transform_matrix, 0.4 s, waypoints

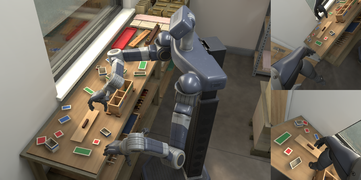R 512 -8 1010, -1 0 -100, 93 -38 -1, 60, tips 15 9 124, 24 85 126, 6 84 125, -10 40 66, -21 39 60. L 442 361 1031, 0 0 -100, -64 76 0, 96, tips 15 12 123, 21 -106 124, 4 -106 125, -13 -107 122, -28 -104 102. Base. Camera 497 1165 2117, -13 -75 -64, -98 18 -2
right matrix: 0.377 0.926 -0.008 0.512 0.926 -0.377 -0.005 -0.008 -0.008 -0.006 -1.000 1.010; gripper: 0.060; thumb: 0.015 0.009 0.124; index: 0.024 0.085 0.126; middle: 0.006 0.084 0.125; ring: -0.010 0.040 0.066; little: -0.021 0.039 0.060
left matrix: -0.765 -0.644 0.001 0.442 -0.644 0.765 0.002 0.361 -0.002 0.001 -1.000 1.031; gripper: 0.096; thumb: 0.015 0.012 0.123; index: 0.021 -0.106 0.124; middle: 0.004 -0.106 0.125; ring: -0.013 -0.107 0.122; little: -0.028 -0.104 0.102
base: 0.000 0.000 0.000

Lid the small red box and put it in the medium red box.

right matrix: 0.425 0.905 0.001 0.544 0.905 -0.425 -0.004 0.054 -0.003 0.003 -1.000 0.957; gripper: 0.061; ring: -0.010 0.040 0.067; little: -0.022 0.039 0.059
